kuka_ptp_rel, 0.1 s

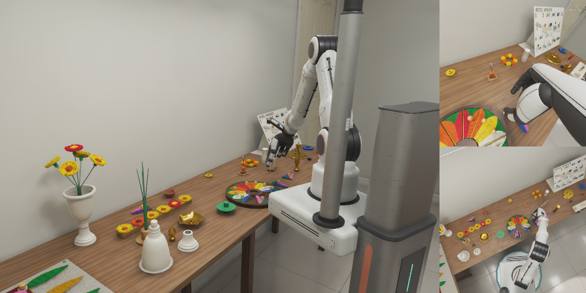R joints 26 28 117 74 13 -59, 629 -179 120, 11 36 -93, 80 -58 -13, 27, tips 21 33 177, 21 101 178, 9 61 105, -14 57 94, -30 56 85. Torso joints 578. Base. Camera -628 860 681, 82 -49 -29, -51 -86 1

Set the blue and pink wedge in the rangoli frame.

PTP_REL {A1 1.84, A2 1.28, A3 -1.56, A4 -1.96, A5 4.44, A6 -4.60}
